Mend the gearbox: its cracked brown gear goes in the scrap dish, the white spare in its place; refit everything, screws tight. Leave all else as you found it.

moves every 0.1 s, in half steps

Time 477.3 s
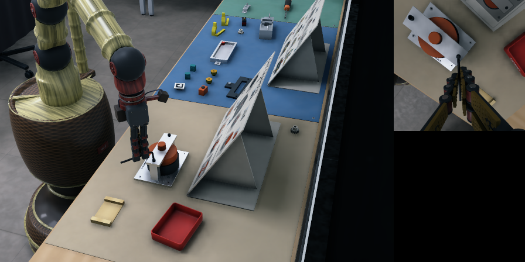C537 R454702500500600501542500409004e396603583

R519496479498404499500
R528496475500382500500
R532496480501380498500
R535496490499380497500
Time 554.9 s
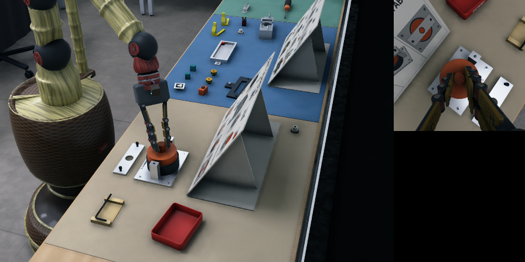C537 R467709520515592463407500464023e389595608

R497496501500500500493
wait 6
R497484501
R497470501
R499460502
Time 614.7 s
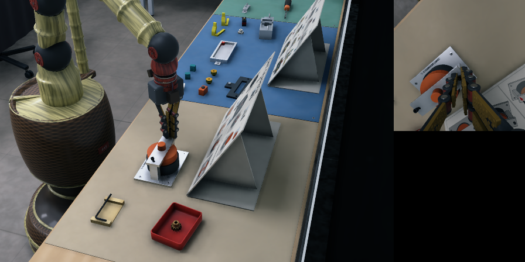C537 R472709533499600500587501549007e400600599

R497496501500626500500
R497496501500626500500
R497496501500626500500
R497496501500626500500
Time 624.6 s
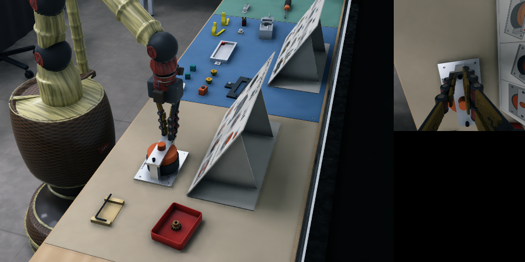C537 R472708534500600500592500461014e399600599

R498496499501374498500
R498496499501374498500
R498496499500374500500
R499498502500374500500
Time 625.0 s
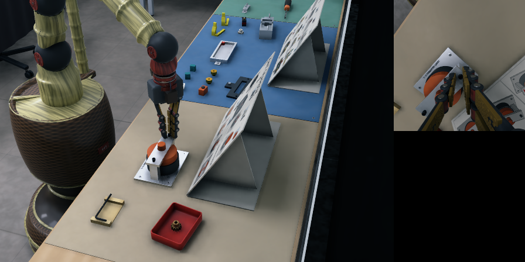C537 R472708533499600500582500557014e399600599

R499498502500374500500
R500496500501374498500
R500496500501374498500
R500496500499374497500
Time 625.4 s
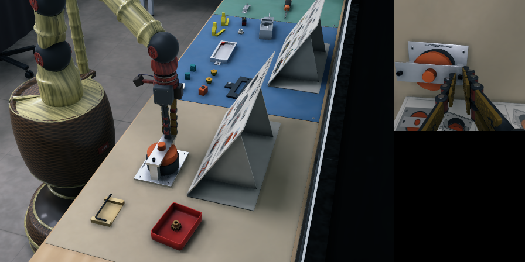C537 R472708533499600500507500600014e400600599

R499498502498374499500
R499496502500374500500
R499498502500374500500
R499498502501374498500
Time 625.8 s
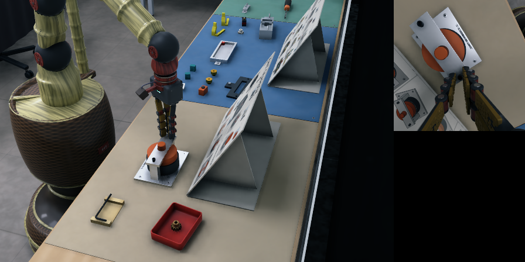C537 R472709533500600500426500568014e400600599

R498496503501374498500
R499496502499374497500
R499500502498372499500
R499502502500372500500
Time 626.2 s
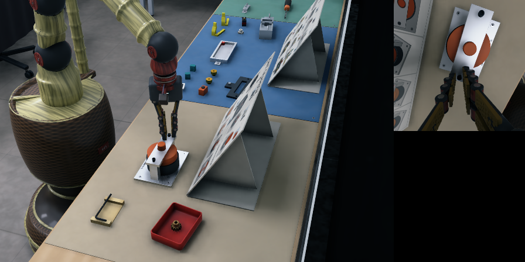C537 R472709533500600499401500484014e399600599

R499500502500382500494
R499498502501424498500
hold
hold
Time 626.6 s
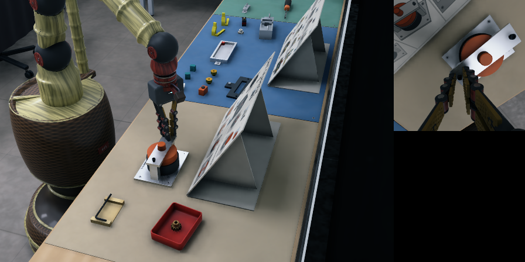C537 R472709534500600500418500443014e399600599

R497498501500500500500
hold
R497496501500508500500
R497496501500550500497
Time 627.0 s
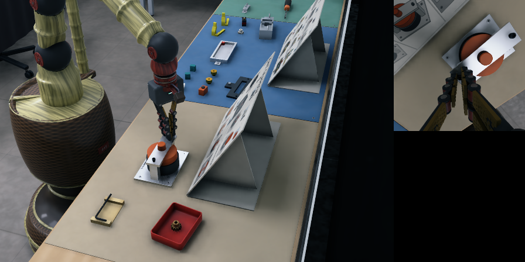C537 R472709534500600500417500444007e399600599

R498496499499596502500
R498496499499620502500
R497496498499626502500
R497496498500626500500
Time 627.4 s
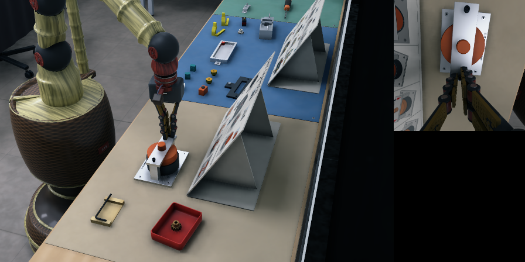C537 R472709533500600500401500517006e400600599

R496496500500626500500
R496496500499626502500
R496496500499626502500
R496496500499626502500
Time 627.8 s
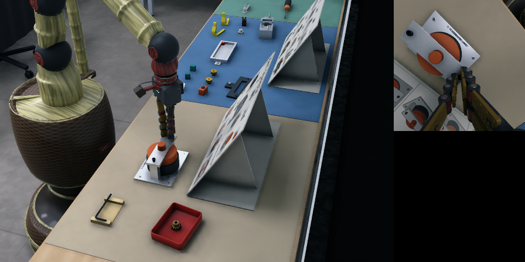C537 R472709533500600499461500592006e400600599

R496496500500626500500
R496496500500626500500
R496496500500628500500
R496496502502628501500
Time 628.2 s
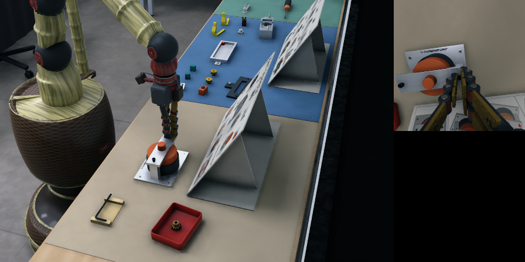C537 R472709533500600500549500587006e399600599

R496496502502626501500
R496496502501626503500
R496496502499626502500
R497498501500626500500
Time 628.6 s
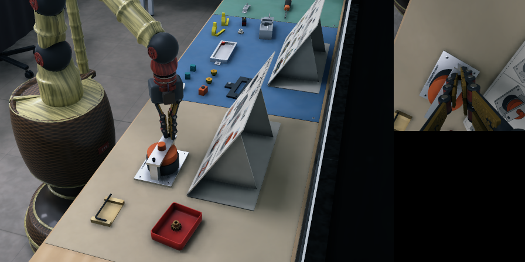C537 R472709533500600500596500528006e399600599

R497498501500626500500
R497498501502626501500
R499498502502626501500
R499498502500626500500
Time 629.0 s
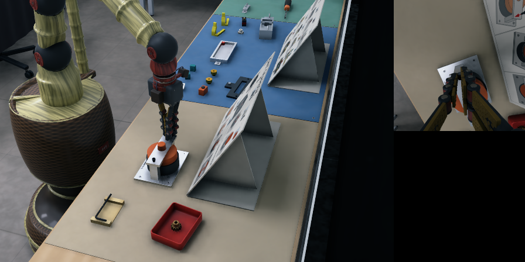C537 R472709534500600500575500434006e399600599

R499498502500628500500
R498498499500628500500
R498498499502626501500
R498498499501626503500
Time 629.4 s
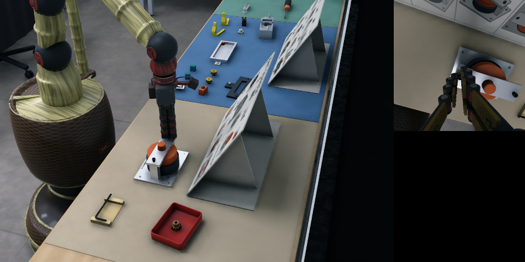C537 R472709534501600501495501400006e399600599

R498498499499618502500
R498498499500576500500
R498498499500530500500
R497498501500506500500
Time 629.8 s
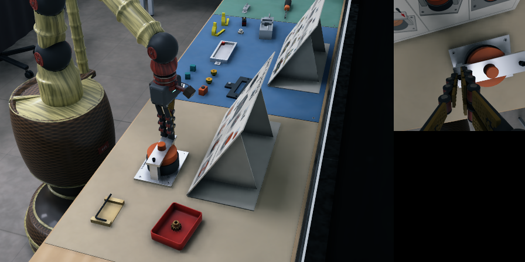C537 R472709534501600500451501413006e399600599

hold
hold
R496498500500498500508
hold
hold
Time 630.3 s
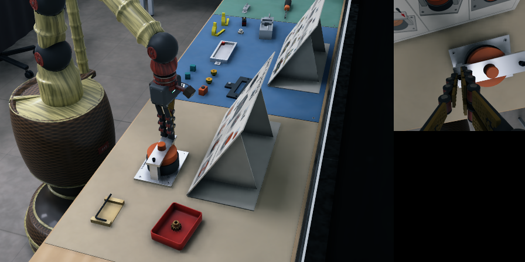C537 R472709534501600500452501413006e399600599

hold
R497498501
hold
R500500500500492500500
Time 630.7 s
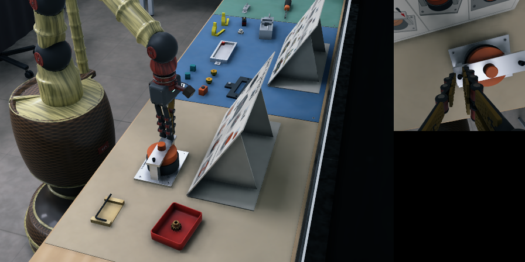C537 R472709534501600500452500413014e399600599

R498496499500450500500
R497494501500404500500
R497494501500380500500
R498494503501374498500
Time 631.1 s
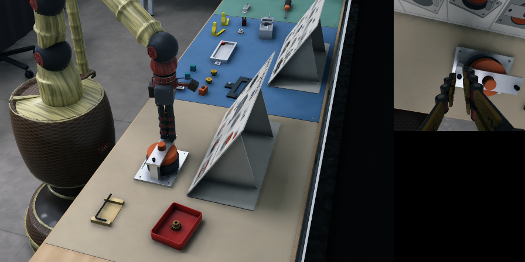C537 R472709533500600500505500400014e399600599

R497494501501374498500
R497496501499374497500
R497496501499374497500
R497498501500374500500
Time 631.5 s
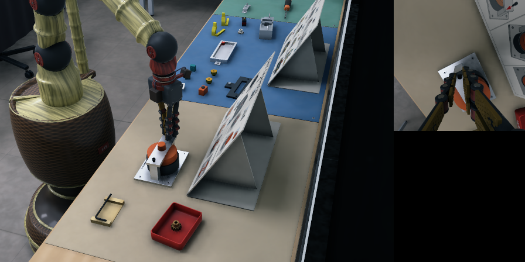C537 R472708534501600500581500441014e399600599

R498498499500374500500
R498498499500372500500
R498496499500374500500
R497496501500374500500
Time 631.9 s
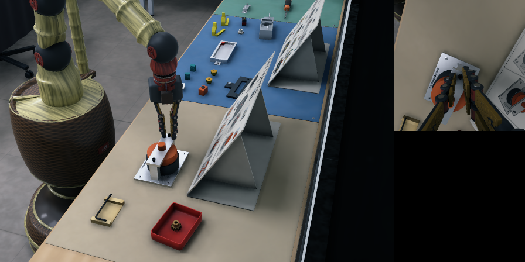C537 R472709533499600500596500527014e399600599

R499496502501374498500
R500496500501374498500
R500496500500374500500
R500498500500374500500
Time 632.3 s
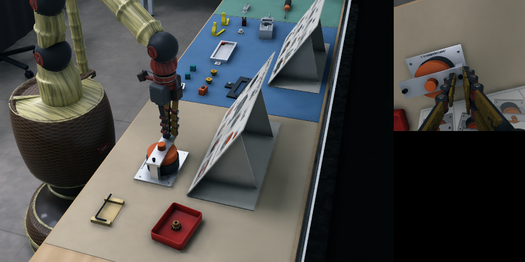C537 R472708533499600500539500592014e400600599

R499498502501374498500
R499496502499374497500
R499496502499374497500
R499496502500374500500
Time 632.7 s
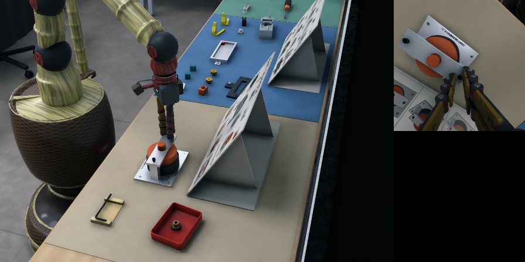C537 R472708533500600500453500588014e399600599

R499498502500374500500
R499498502500374500500
R499498502499374497500
R499500502499372497500
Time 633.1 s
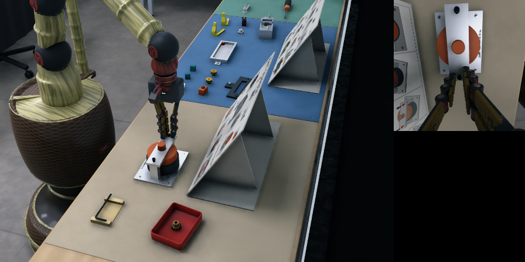C537 R472709533500600500404500529014e399600599

R499500502500374500500
R498500503500382500494
R499498502500424500500
R497498501501468498500
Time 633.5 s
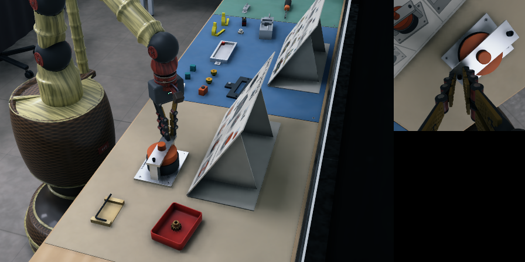C537 R472709534500600500417500445014e399600599

hold
hold
hold
R497496501499510502497
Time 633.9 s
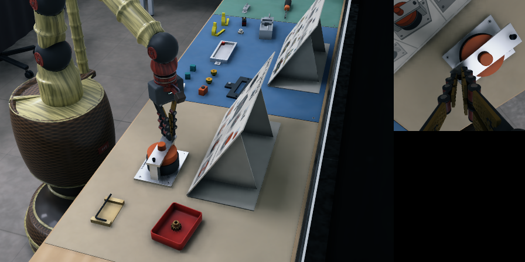C537 R472709534500600500418501442008e399600599

R497496501499550502500
R498496499500596500500
R497496498498622499500
R497496498499626502500
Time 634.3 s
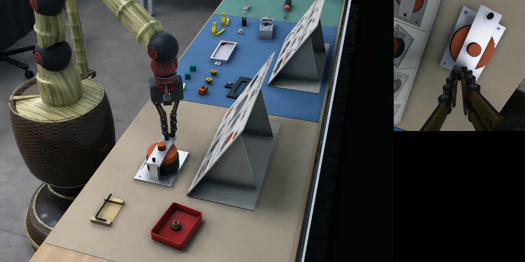C537 R472709534500600500400500495006e399600599

R496496500499626502500
R496496500500626500500
R496496500500626500500
R496496500500626500500
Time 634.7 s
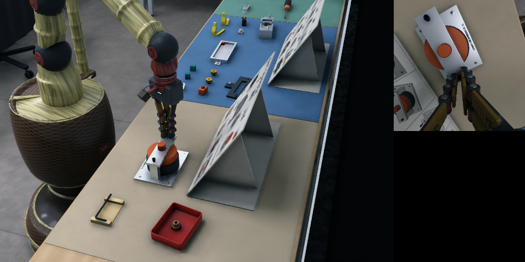C537 R472709533500600500433501575006e399600599

R496496500501626503500
R496496500501626503500
R496496500500626500500
R496496500500626500500
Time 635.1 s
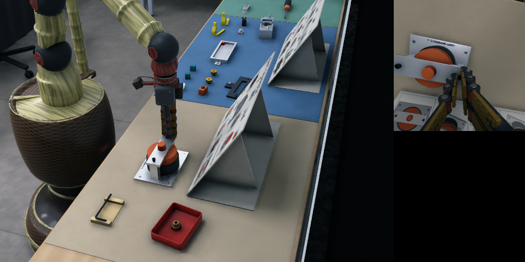C537 R472709533500600500516500599006e399600599

R496496502502626501500
R496496502501626503500
R496496502501628503500
R496496502500628500500
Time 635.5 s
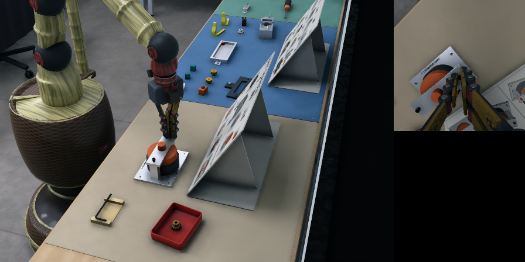C537 R472709533499600500587500549006e400600599

R497498501500626500500
R497498501500626500500
R497498501502626501500
R499498502502626501500
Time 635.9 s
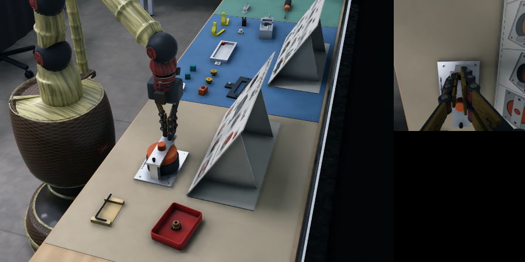C537 R472709534501600500592500462006e399600599

R499498502501626503500
R499498502502626501500
R498498499500626500500
R498498499500628500500
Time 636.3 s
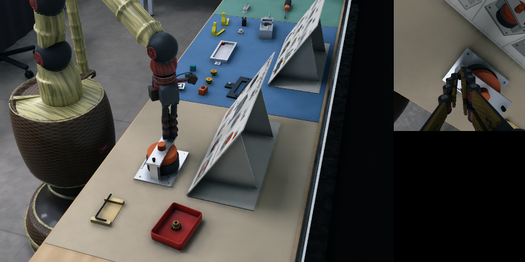C537 R472709534500600500528500404006e399600599

R498498499500628500500
R498498499500618500500
R498498499500576500500
R498498499500532500500
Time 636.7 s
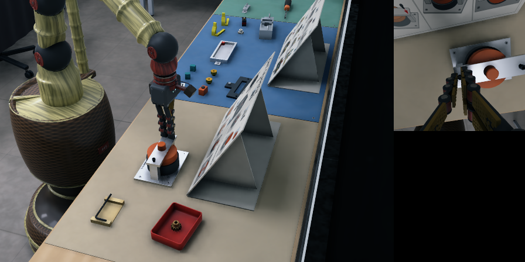C537 R472709534500600500454500411006e399600599

hold
hold
R497498501500498500508
hold
hold
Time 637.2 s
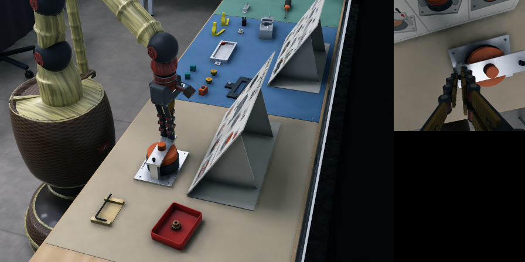C537 R472709534500600500451500413006e399600599

hold
hold
hold
R498498499
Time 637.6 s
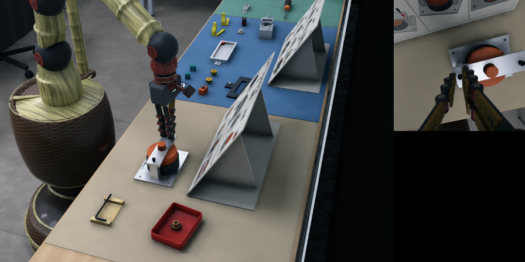C537 R472709534500600500451500413014e399600599

R498488499
R498476499500498500506
R498466499500486500500
R497464498500468500500
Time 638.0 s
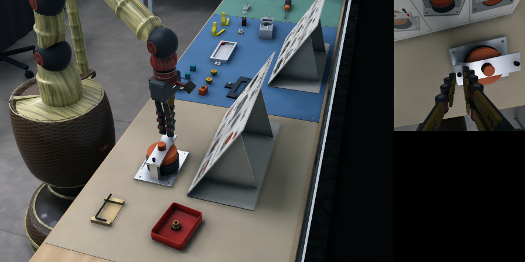C537 R472705533500600500457500410014e399599600

R495470492500436500500
R493480488501410498500
R493488486501394498500
R492492483500390500500
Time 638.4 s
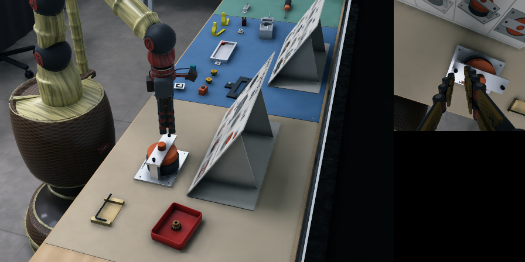C537 R471701531500600500520500402020e398599599

R493494481500388500500
R493496481500388500500
R491496480501390498500
R491496480499390497500
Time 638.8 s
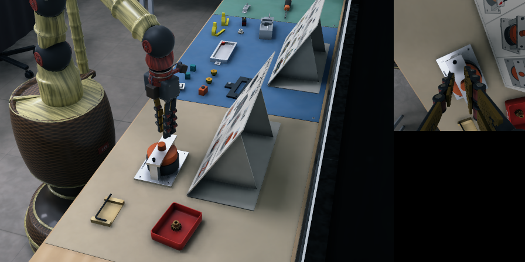C537 R470701527500600501583501445020e398600597

R493496478499388497500
R493496478498388499500
R493496478500388500500
R491498480500388500500
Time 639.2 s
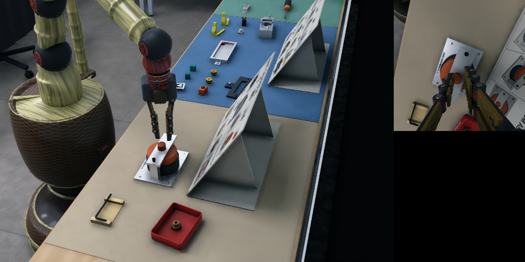C537 R469701522500600501598500521020e399601595

R493498481500388500500
R492496483498390499500
R491496480498390499500
R491496480498390499500
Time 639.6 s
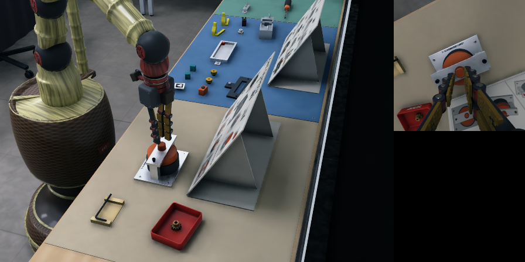C537 R467701518500600500554500584020e399602593

R491498480500388500500
R493498481500388500500
R493498481500388500500
R493496481498388499500
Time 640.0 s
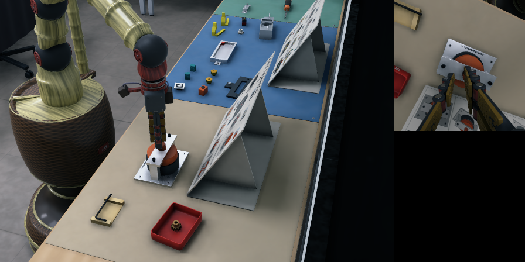C537 R466701513499600500478500597020e400603590

R491496480498390499500
R491496480499390497500
R493498481500388500500
R493498481500388500500
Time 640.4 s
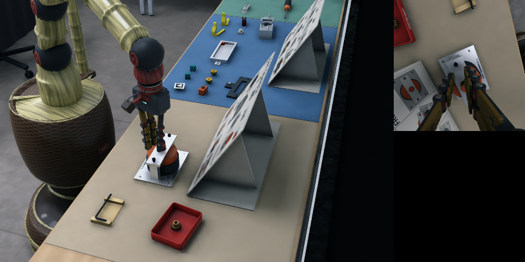C537 R465701509500600500421500561020e400604588

R495498482498388499500
R494500484499392497500
R494502487498402499500
R495504490500418500500
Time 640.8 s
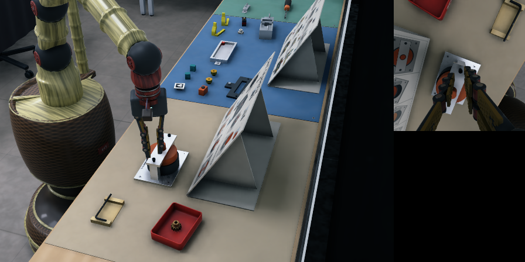C537 R463702505500600500401500490020e400605586

R497502493500438500500
R498502496500456500500
R497500501498478499500
hold
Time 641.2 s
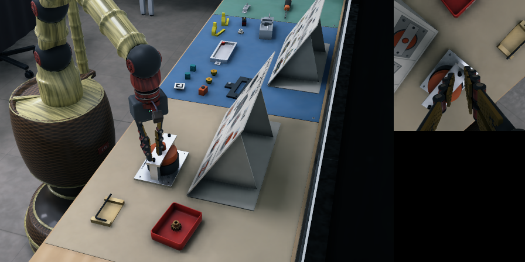C537 R463703504500600500409500457020e400606584

R498496503500500500500
hold
hold
R501508503
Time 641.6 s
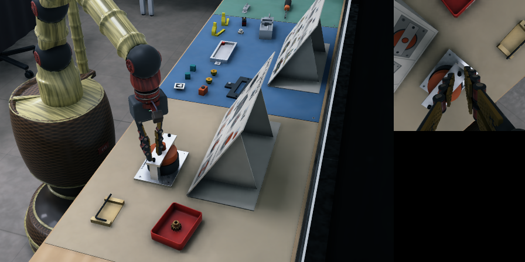C537 R463703504500600500409500458020e400606584

R501518503
R501522503
R499516502498500499488
R498508503
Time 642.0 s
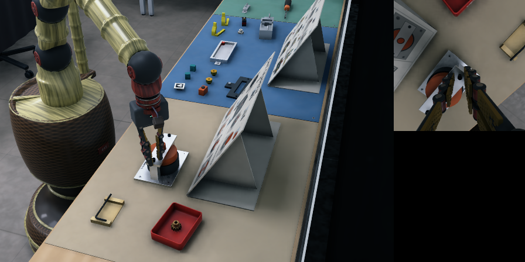C537 R463708504500600500409500458020e401607584

hold
hold
hold
hold
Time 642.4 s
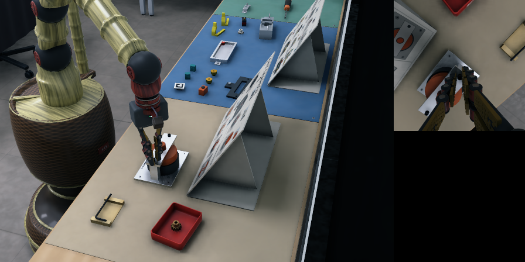C537 R463708504501600499409500458009e400607584

hold
hold
R499496502500508500500
R499498502500550500497
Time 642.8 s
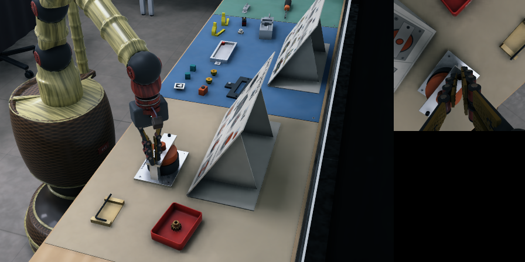C537 R463708504500600500409500459008e401607584

R499498502500594500500
R499500502500620500500
R499502502502626501500
R499502502502626501500
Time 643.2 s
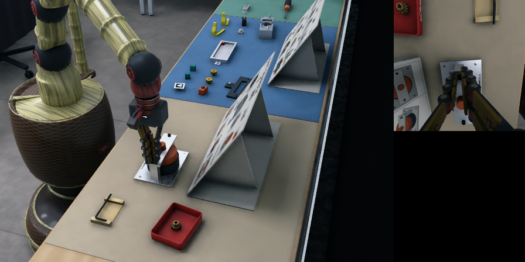C537 R463708504500600500406501533008e401607584

R499504502501626503500
R500504500499626502500
R500504500499626502500
R499504502500626500500
